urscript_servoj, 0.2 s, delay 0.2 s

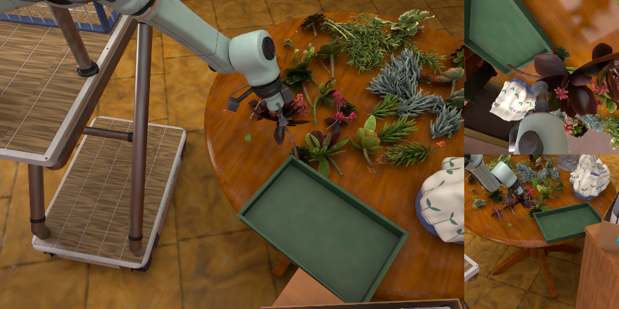R joints -97 66 17 78 -78 35 44, 127 704 901, 24 47 -85, -77 -44 -46, 0. Camera 658 665 1564, -53 -9 -84, -17 98 0
servoj([-1.6945, 1.1473, 0.2950, 1.3690, -1.3586, 0.6101, 0.7636])
rq_move(255)

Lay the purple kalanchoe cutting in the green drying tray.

servoj([-1.5479, 1.1583, 0.3187, 1.3113, -1.3798, 0.5194, 0.5429])
